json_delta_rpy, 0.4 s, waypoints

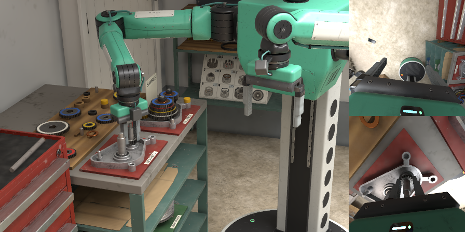R 526 -320 44, 0 -1 -100, -96 28 -1, 31. L 675 236 307, 0 0 -100, 0 -100 0, 110. Base. Camera 1765 771 836, -74 -55 -40, -58 81 -3

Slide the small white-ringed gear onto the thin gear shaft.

{"right": {"position": {"x": 0.0, "y": 0.0, "z": -2.0}, "rotation": {"roll": -0.3, "pitch": 0.3, "yaw": -0.3}, "grip": 0.42}, "left": {"position": {"x": -0.4, "y": 0.1, "z": -0.2}, "rotation": {"roll": 0.0, "pitch": -0.1, "yaw": 0.0}}, "base": {"forward": -0.1, "left": -0.1, "turn_left": 0.0}}
